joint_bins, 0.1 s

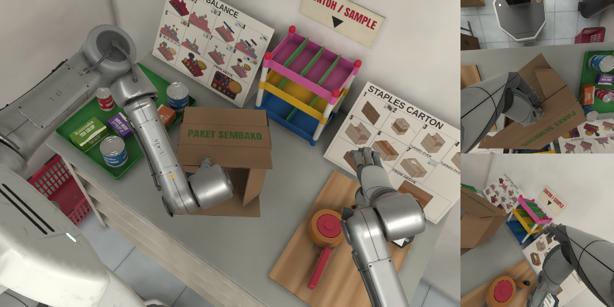R joints 21 63 -22 123 51 -61 25, 616 -327 1153, 13 6 -99, 90 40 14, 104, tips 6 -39 115, 25 142 112, 7 142 113, -12 143 109. L joints 85 23 -104 123 53 -93 -27, 525 34 1088, 82 44 -37, 32 17 93, 0, tips 17 -42 133, 22 -56 135, 6 -56 134, -12 -56 131. Torso joints 928. Base. Camera 79 -226 2024, 46 21 -86, 50 -86 6

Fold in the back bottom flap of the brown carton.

128 128 128 128 128 128 128 255 128 128 128 128 128 128 128 128 128 128 128 128 131 132 143 118 150 136 117 0 128 128 128 128 128 128 128 128 128 128 128 128 128 128 128 128
